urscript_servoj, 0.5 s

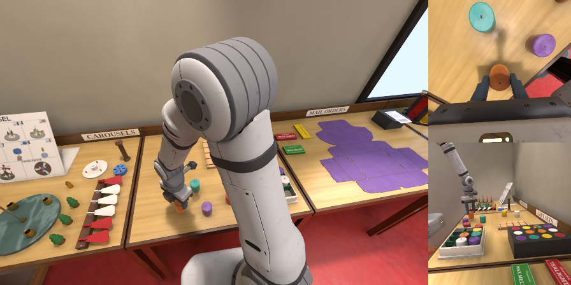R joints -37 19 134 0 28 81, 352 223 68, -1 -1 -100, -69 -73 1, 41. Torso joints 489. Base. Camera 5 139 705, 71 -10 -69, -14 -99 0
servoj([-0.6527, 0.3349, 2.3362, -0.0038, 0.4803, 1.4156])
rq_move(160)
set_torso([0.489])
set_base([0.000, 0.000, 0.0000])

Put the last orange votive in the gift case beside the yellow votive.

servoj([-0.3510, 0.1383, 2.4191, -0.0047, 0.5934, 1.1147])
rq_move(167)
set_base([0.000, 0.000, -0.0005])
